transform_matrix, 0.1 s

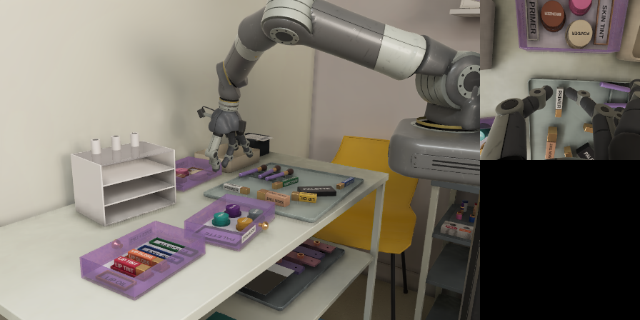R 671 -102 89, 16 -7 -98, -16 -99 5, 22, tips 0 -26 175, 30 123 158, 0 20 177, -30 119 162. Base. Camera 91 1086 460, 38 -88 -26, -92 -40 1
matrix: 0.974 -0.159 0.159 0.671 -0.149 -0.986 -0.072 -0.102 0.169 0.047 -0.985 0.089; gripper: 0.022; thumb: 0.000 -0.026 0.175; index: 0.030 0.123 0.158; middle: 0.000 0.020 0.177; ring: -0.030 0.119 0.162
base: 0.000 0.000 0.000

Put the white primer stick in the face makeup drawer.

matrix: 0.972 -0.175 0.155 0.654 -0.164 -0.983 -0.082 -0.101 0.167 0.054 -0.984 0.077; gripper: 0.026; thumb: 0.000 -0.026 0.176; index: 0.030 0.124 0.157; middle: 0.000 0.024 0.178; ring: -0.030 0.123 0.158
